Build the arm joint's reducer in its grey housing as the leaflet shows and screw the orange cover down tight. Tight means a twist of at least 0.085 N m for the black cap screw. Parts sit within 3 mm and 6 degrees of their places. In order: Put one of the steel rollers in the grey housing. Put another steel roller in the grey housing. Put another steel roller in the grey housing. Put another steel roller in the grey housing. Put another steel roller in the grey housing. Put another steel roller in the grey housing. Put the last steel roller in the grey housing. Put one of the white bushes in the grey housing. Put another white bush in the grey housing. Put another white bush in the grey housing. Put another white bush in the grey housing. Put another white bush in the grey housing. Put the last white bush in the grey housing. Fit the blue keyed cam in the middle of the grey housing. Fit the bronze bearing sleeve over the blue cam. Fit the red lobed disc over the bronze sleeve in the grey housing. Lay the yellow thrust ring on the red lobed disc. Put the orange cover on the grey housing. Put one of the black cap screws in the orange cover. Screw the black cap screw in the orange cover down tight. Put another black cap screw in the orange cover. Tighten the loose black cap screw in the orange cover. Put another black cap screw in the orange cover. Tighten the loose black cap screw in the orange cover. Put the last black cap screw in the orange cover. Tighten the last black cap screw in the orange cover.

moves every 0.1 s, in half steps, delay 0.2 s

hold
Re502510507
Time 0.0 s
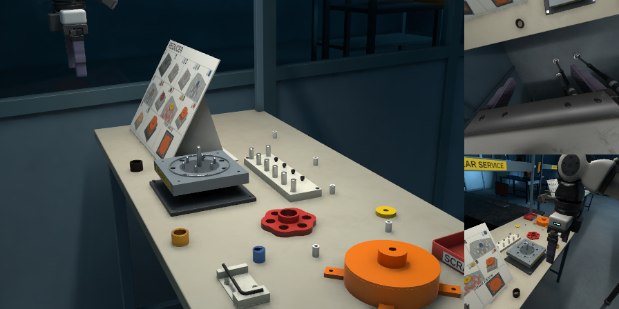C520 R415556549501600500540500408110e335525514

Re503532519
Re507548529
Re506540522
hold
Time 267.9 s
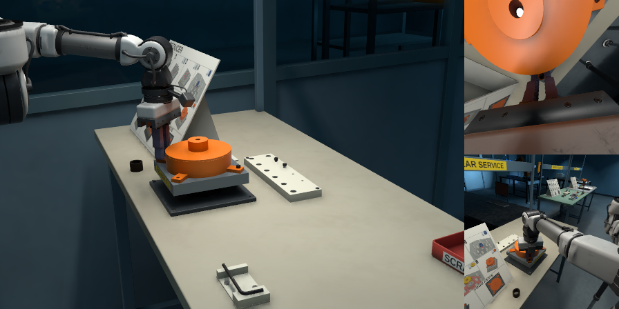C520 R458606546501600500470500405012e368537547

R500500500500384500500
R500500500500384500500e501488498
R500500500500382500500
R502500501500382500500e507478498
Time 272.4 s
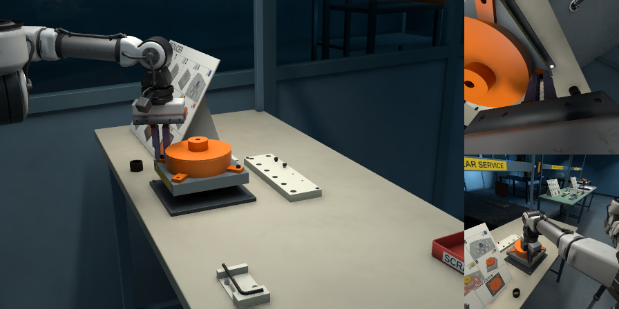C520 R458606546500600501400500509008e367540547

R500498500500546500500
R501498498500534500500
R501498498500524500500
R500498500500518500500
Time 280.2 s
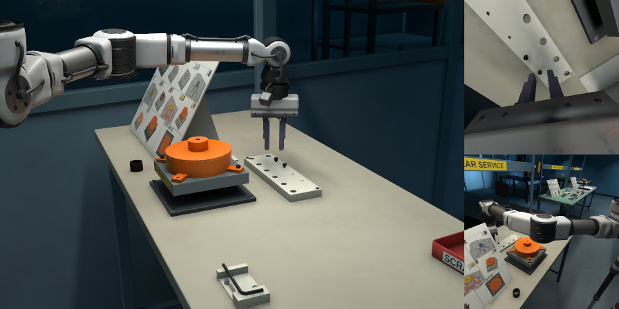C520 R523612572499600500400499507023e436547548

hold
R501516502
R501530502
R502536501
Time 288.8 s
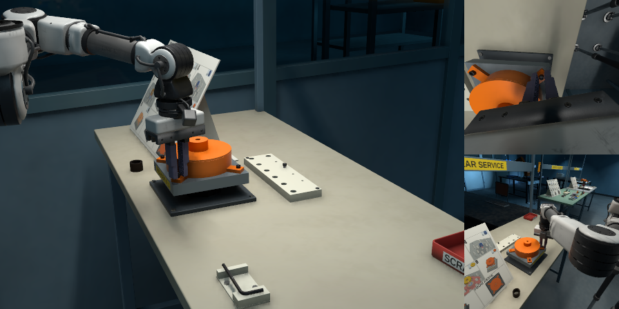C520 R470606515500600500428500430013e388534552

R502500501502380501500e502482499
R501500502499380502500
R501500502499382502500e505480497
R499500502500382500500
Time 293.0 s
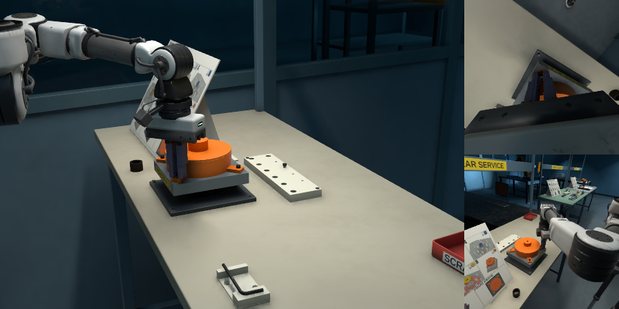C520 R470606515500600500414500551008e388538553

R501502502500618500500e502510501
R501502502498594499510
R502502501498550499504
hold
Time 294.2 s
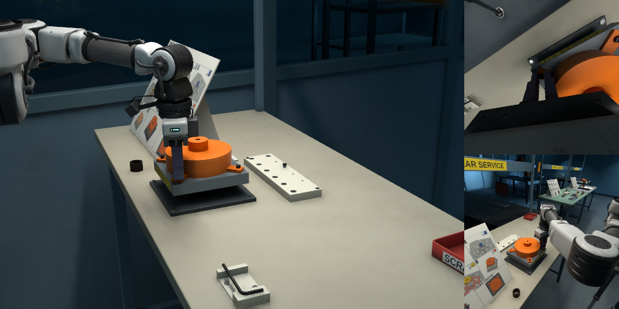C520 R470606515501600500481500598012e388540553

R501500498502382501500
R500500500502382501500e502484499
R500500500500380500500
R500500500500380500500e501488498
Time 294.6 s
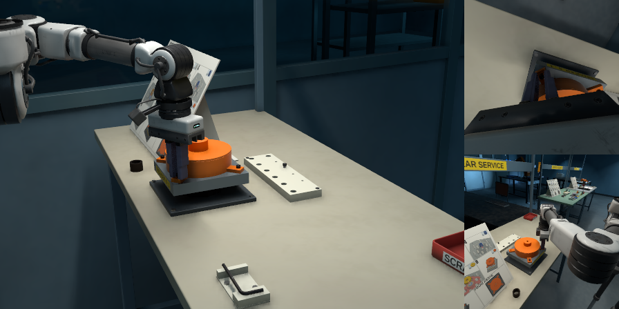C520 R470606515500600500415500553012e388538553

R500500500500380500500
R500500500500380500500e501486498
R500500500500380500500
R499500502499382502500e501482498
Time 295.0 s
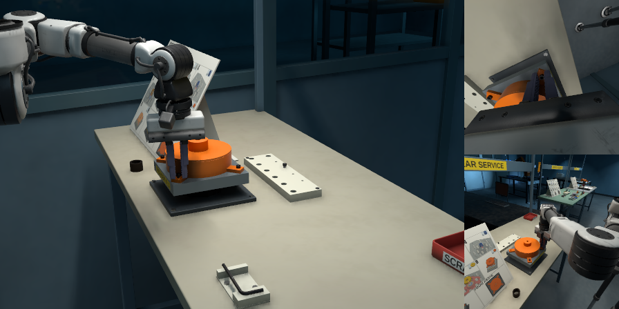C520 R470606515500600500404500473012e388536553

R499500502499382502500
R500500500500380500500
R501500498500380500500e501488498
R500500500500380500500
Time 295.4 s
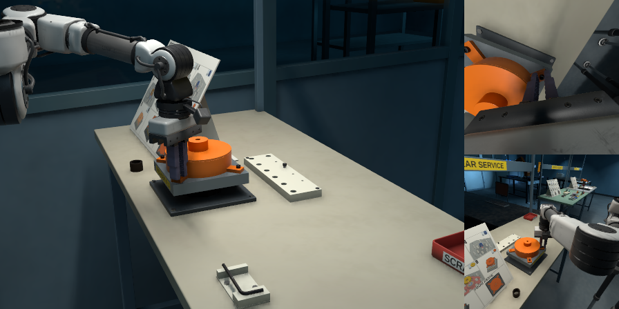C520 R470606516500600499455500411012e388534552

R500500500499382502500e505482497
R500500500499382502500
R500500500500380500500e501480496
R500500500500380500500
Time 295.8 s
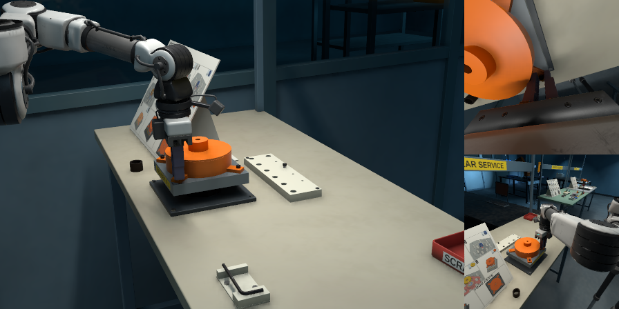C520 R470606515500600500536499407012e389531552

R500500500500380500500
R500500500500382500500e501482496
R500500500500382500500
R501500498500406500500
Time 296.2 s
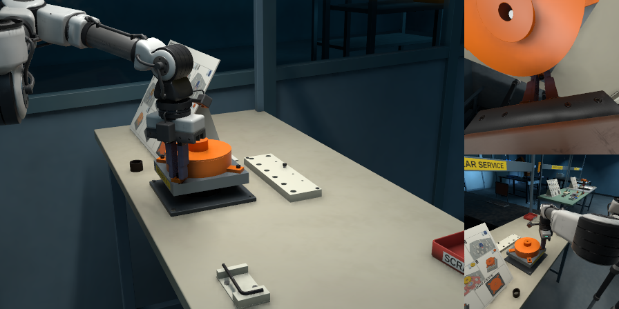C520 R470606515500600499593499463012e389528551

R500500500500448500500
hold
hold
hold
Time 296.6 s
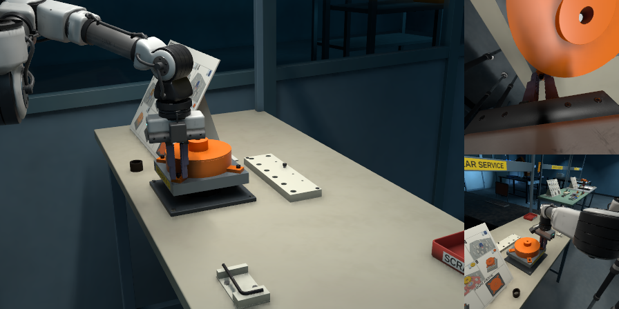C520 R470606515501600500597500525012e390526551

R500500500500500500488
hold
hold
hold
R500500500500508500500
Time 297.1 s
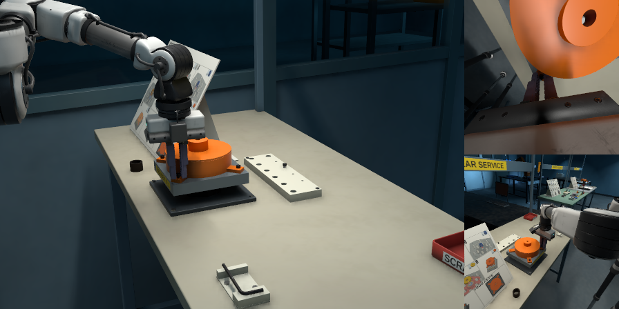C520 R470606515501600500596500526009e389526551

R500500500500548500500e500500500
R500500500500590500500
R500500500500614500500
R500500500500618500500e499518504
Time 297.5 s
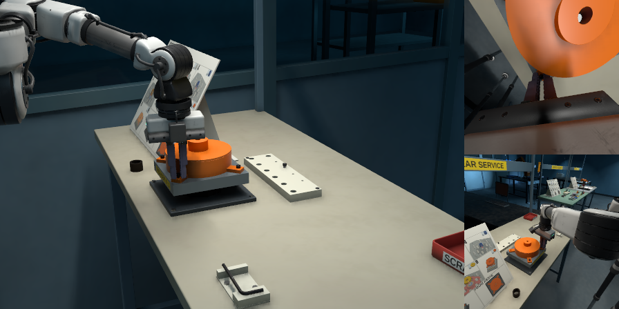C520 R470606515501600500599500515009e389526551

R500500500500618500500
R500500500500620500500e497512503
R500500500500620500500
R500500500500620500500e501516502
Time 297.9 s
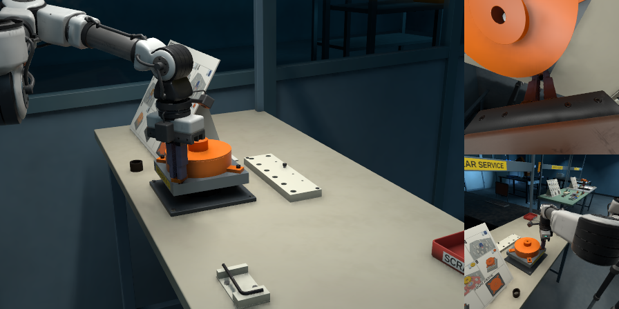C520 R470606515500600500579500439009e389529551

R501500498498620499500
R501500498498620499500e499512502
R501500498498620499500
R501500498500620500500e499508502
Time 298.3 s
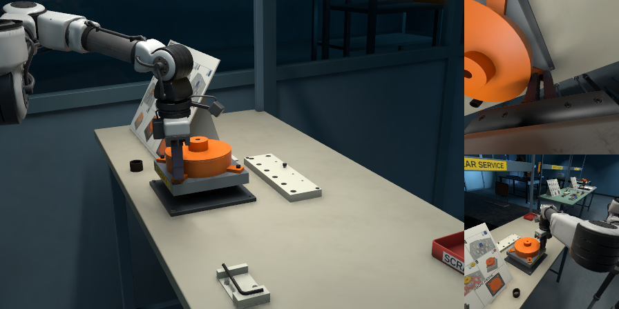C520 R470606515500600500498500400009e389533552

R501500498498620499500
R501500498498614499500e498512501
R501500498500588500500
R501500498500560500500
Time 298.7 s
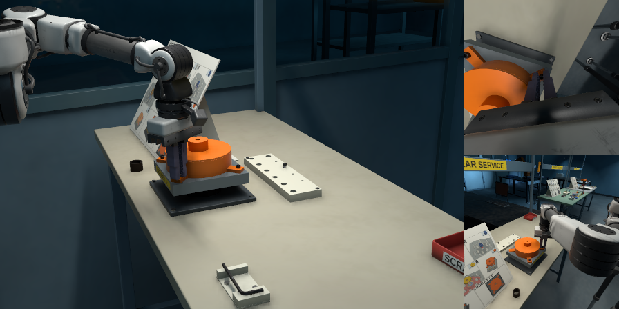C520 R470606515500600500432500427009e388535552

R501500498500544500500
R501500498500540500500
R501500498500540500500
R501500498500546500500e500496500
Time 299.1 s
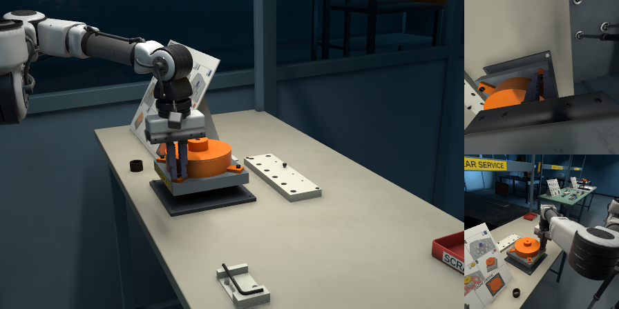C520 R470606515500600500405500468009e388537553

R501500498500570500500
R501500498500594500500
R501500498498584499500
R501500498498560501500e502502501
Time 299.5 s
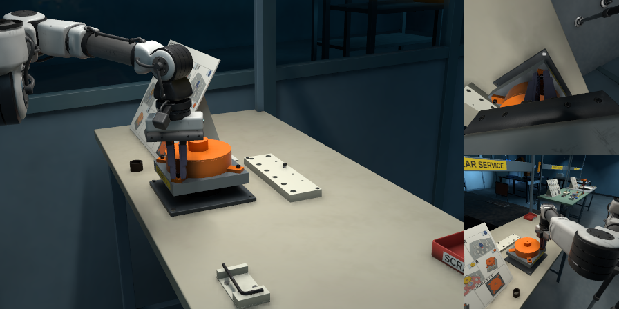C520 R470606515500600500400500503009e388537553

R501500498500544500500
R501500498500540500500
R501500498498538499500
R501500498498544499500
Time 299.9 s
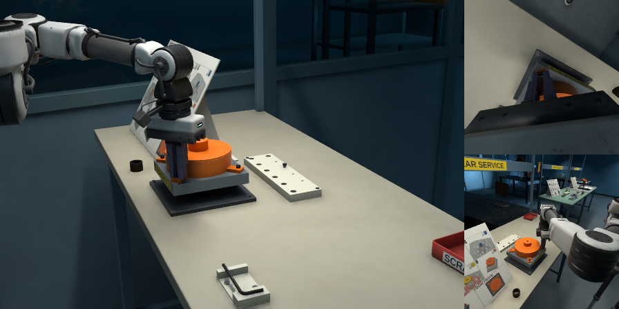C520 R470606515500600500413500549009e388538553

R501500498500570500500e502504501
R501500498500600500500
R501500498500616500500e502506501
R501500498500612500510
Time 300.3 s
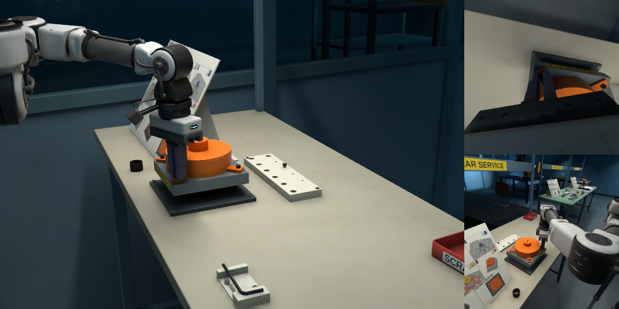C520 R470606515500600500435500576009e388539553

R501500498500574500504
hold
hold
hold
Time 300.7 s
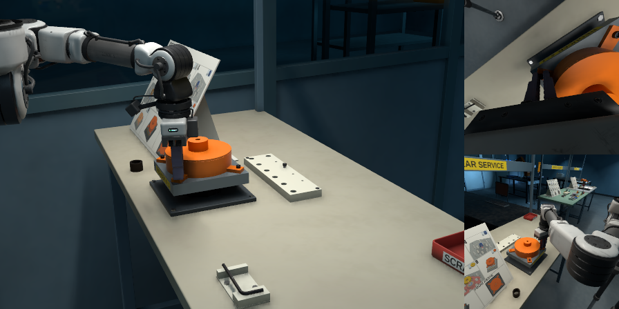C520 R470606515500600500501500600009e388541553

hold
R499500502499492502500
R499500502500454500500e498494499
R500500500500412500500
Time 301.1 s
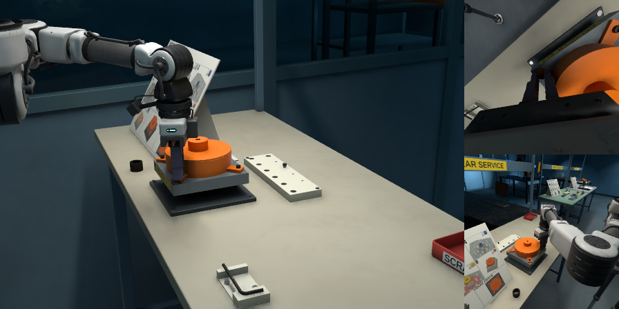C520 R470606515500600500501500600013e388541553

R500498500500386500500e498488499
R500500500500380500500
R500500500500380500500e501486498
R500500500500380500500
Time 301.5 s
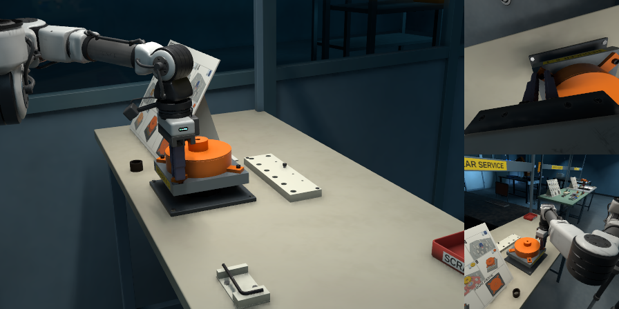C520 R470606515500600500453500588013e388540553

R500498500500382500500e501488498
R500500500500382500500
R500500500499380502500e502486499
R500500500499380502500
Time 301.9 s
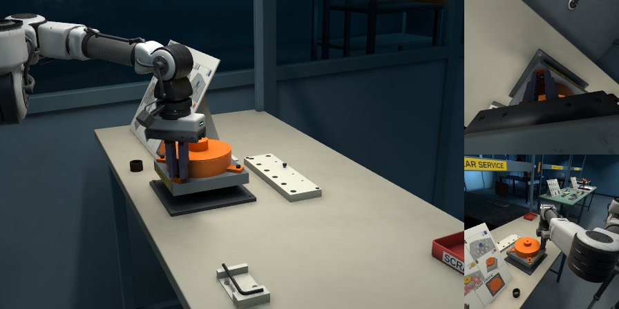C520 R470606515501600500403501525013e388538553

R500500500500382500500
R498500499500382500500e499488498
R499500502502380501500
R500500500501380502500e504482499
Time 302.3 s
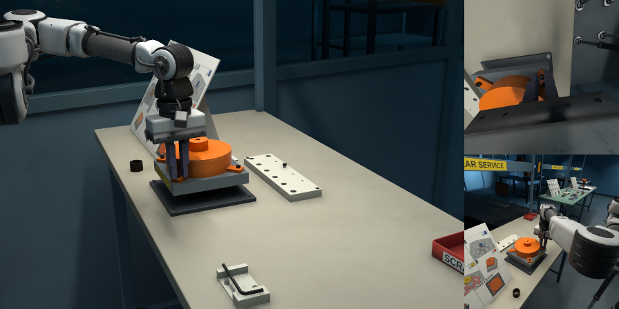C520 R470606515500600499416500446012e388536553

R501500498500380500500
R500498500500382500500e499484498
R499498502500382500500
R500500500500380500500e503482497
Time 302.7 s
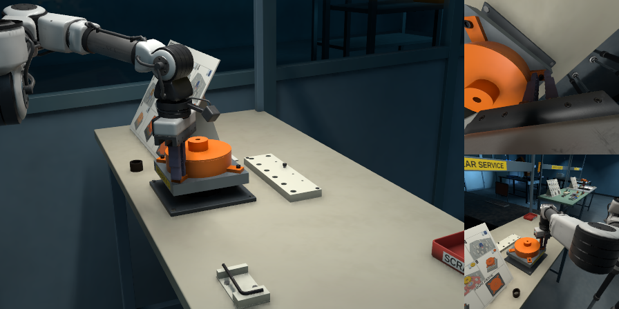C520 R470606515500600500484500401013e389533552

R500502500500380500500
R500500500500382500500e501480496
R500500500500382500500
R500500500500380500500e504480495
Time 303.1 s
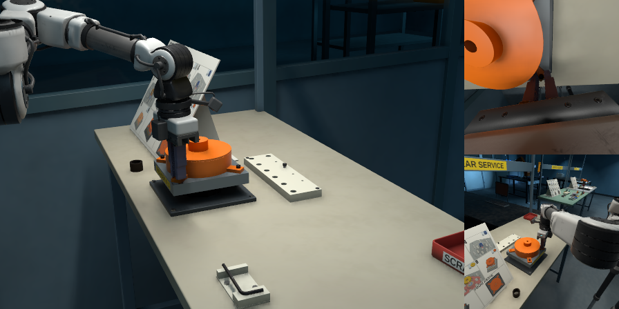C520 R470606515500600500562500421013e389530552

R500500500499380502500
R500498500500388500500e504480495
R500498500500428500500
R500500500500470500500
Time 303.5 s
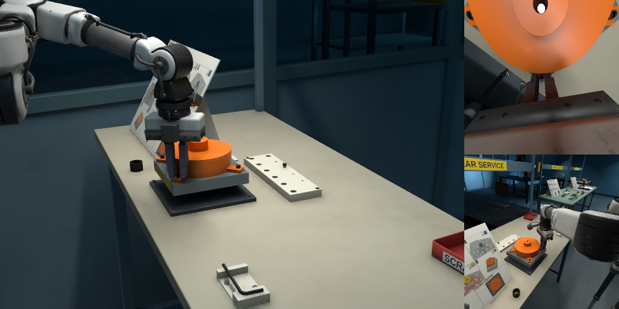C520 R470606515500600500600500492013e390526551

hold
hold
hold
R500500500500500500487
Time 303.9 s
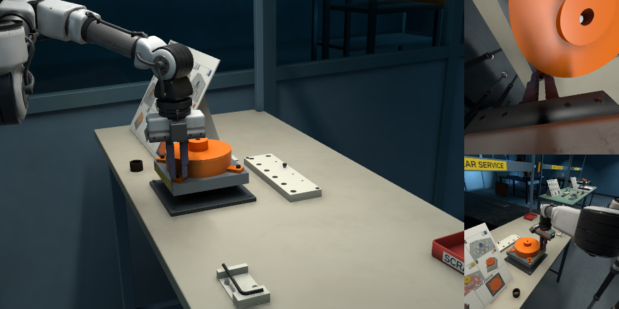C520 R470606515500600500597500525013e390525550

hold
hold
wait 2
R500500500
R500500500500526500500
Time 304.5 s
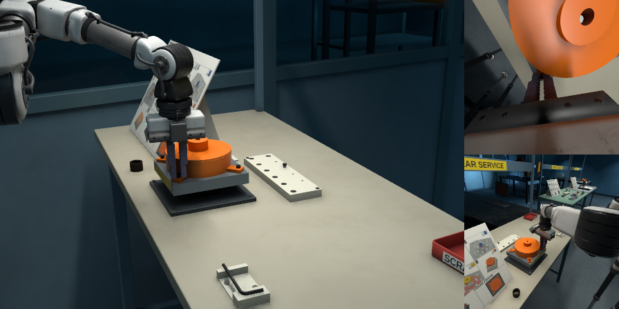C520 R470606515500600500597500525009e390525550

R500500500500568500500
R500500500500604500500e499516504
R500500500498616499500
R500500500498620499500e497514503
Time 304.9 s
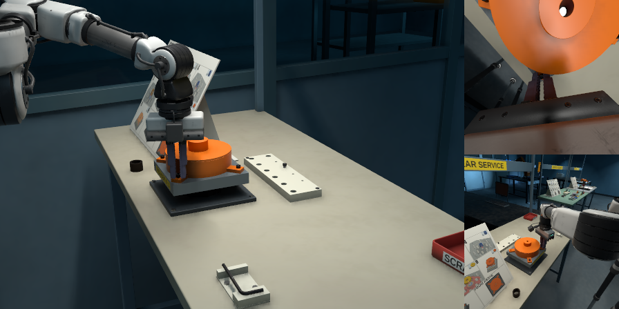C520 R470606515500600500600500495008e390526551

R500500500498620499500
R500500500501620498500e498512501
R502500501501618498500
R502500501500618500500
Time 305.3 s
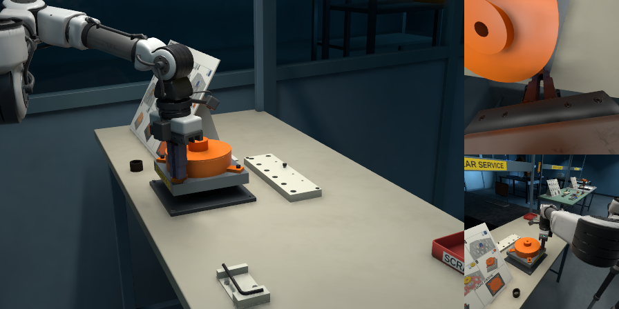C520 R470606515500600499564500423008e389529552

R502500501498618499500e497514503
R502498499498620499500
R502498499499620498500e498510501
R502498499501620498500
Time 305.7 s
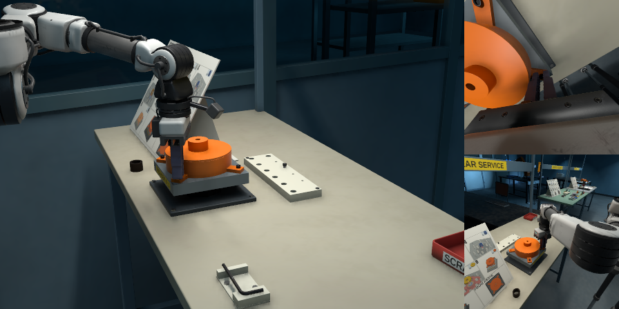C520 R470606515500600499477499403008e389533552

R501498498499618498500
R501498498499618498500e498510499
R501498498498620499500
R501498498500620500500
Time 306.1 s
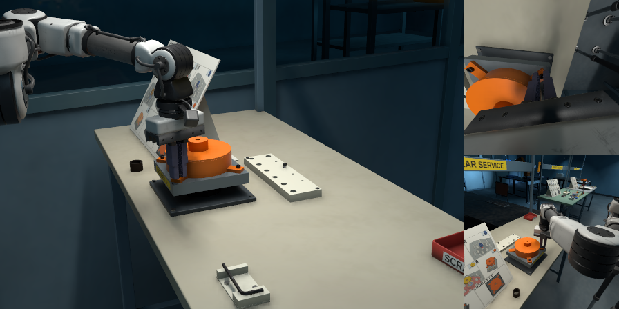C520 R470606515500600500418500442008e388536553

R501498498500620500500e497512503
R501498498498620499500
R501498498498620499500e498508501
R501498498498618499500
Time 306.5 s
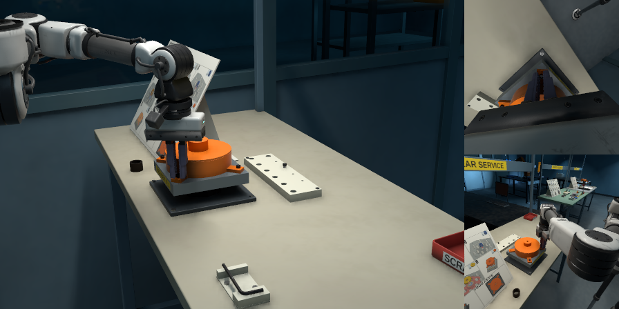C520 R470606515500600500402500522008e388538553

R501498498499618498500e498508499
R501498498499620498500
R501498498498620499500e498508501
R501498498500594500510
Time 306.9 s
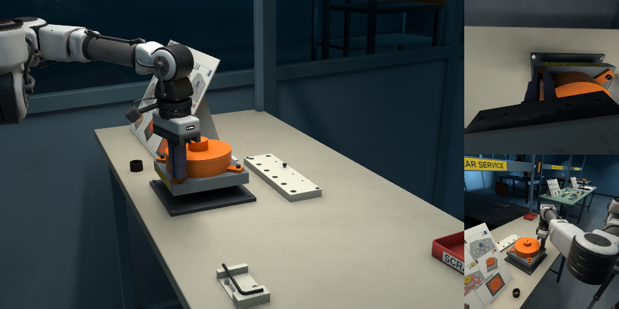C520 R470606515500600500450500587008e388540553

R501498498500550500504
hold
hold
R501498504500474500500
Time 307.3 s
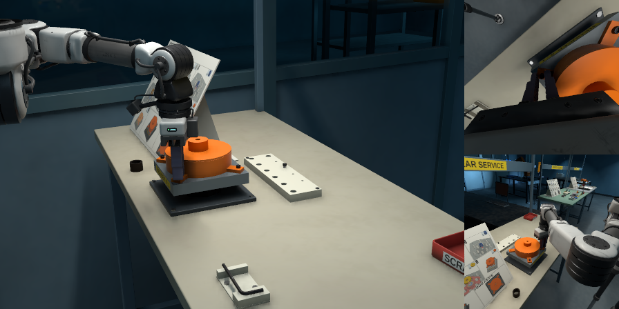C520 R470606515500600500502500600018e388541553

R499500502500430500500e501490498
R499500502500394500500
R498500501500382500500e499488498
R500500500500380500500
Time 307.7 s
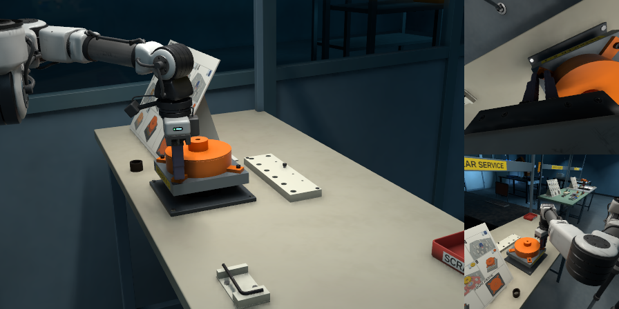C520 R470606515500600500472500596012e388541553

R500500500500382500500e505488497
R500500500500380500500
R499500502500380500500e499486498
R500500500500380500500
